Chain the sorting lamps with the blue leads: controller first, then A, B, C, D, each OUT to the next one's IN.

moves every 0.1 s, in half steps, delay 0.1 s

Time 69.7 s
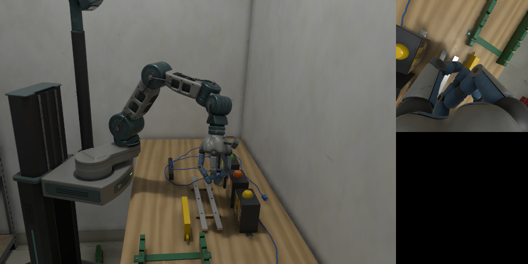C520 R521636506495595469401500515005t500488657i477500599m500512657r510500638e467557562

B550500500
B541500500
B528500500
B513500500
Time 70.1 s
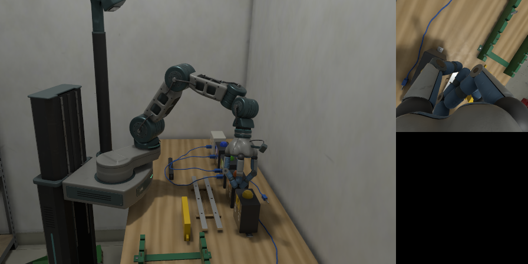C520 R539636502495595469401500515005t500488657i477500599m500512657r510500638e485557558

B502500506
B499500518
B499500533
R503500503 B500500547
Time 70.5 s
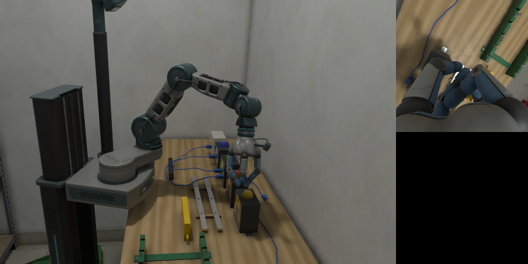C520 R542636511497595469400500508005t500488657i477500599m500512657r510500638e485557562

R499500504 B500500557
B500500565
R500500502 B500500569
B500500570
